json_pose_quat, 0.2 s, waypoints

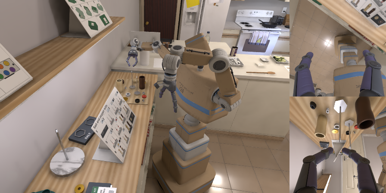R 269 -611 235, 42 62 -66, -83 56 1, 22, tips 0 -20 146, 0 19 147. L 378 156 341, 0 0 -100, 0 -100 0, 126, tips 0 75 146, 0 -74 147. Base. Camera 840 788 902, -38 -74 -56, -89 45 1
{"right": {"position": [0.269, -0.611, 0.235], "rotation": [0.362, -0.426, 0.806, 0.195], "gripper": 0.022, "thumb": [0.000, -0.020, 0.146], "index": [0.000, 0.019, 0.147]}, "left": {"position": [0.378, 0.156, 0.341], "rotation": [0.001, -1.000, 0.000, 0.001], "gripper": 0.126, "thumb": [0.000, 0.075, 0.146], "index": [0.000, -0.074, 0.147]}, "base": [0.000, 0.000, 0.000]}

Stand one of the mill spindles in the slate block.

{"right": {"position": [0.272, -0.613, 0.179], "rotation": [0.310, -0.491, 0.790, 0.196]}, "left": {"position": [0.378, 0.157, 0.341], "rotation": [0.000, -1.000, 0.000, 0.001]}}
